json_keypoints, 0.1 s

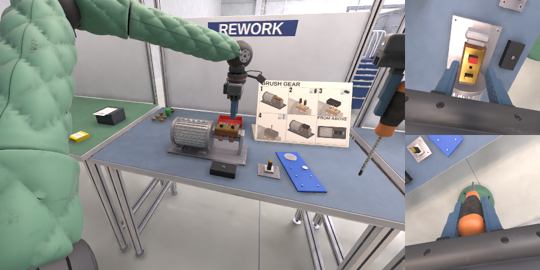R 578 -68 333, 1 0 -100, 4 -100 0, 29. L 736 311 190, 0 0 -100, -95 -30 0, 45. Base. Camera 137 52 449, 72 49 -48, 56 -83 0
{"right": {"points": [577.7, -68.0, 452.5, 577.5, -43.2, 332.6, 579.2, -92.2, 332.5]}, "left": {"points": [735.5, 311.1, 310.0, 704.8, 301.1, 189.9, 766.5, 320.7, 190.0]}, "base": [0.0, 0.0, 0.000]}

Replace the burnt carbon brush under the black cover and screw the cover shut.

{"right": {"points": [577.8, -67.9, 452.7, 578.1, -57.6, 332.7, 578.8, -77.6, 332.7]}, "left": {"points": [735.0, 310.9, 303.2, 706.7, 301.7, 183.2, 763.5, 319.8, 183.3]}, "base": [0.1, 0.0, 0.000]}
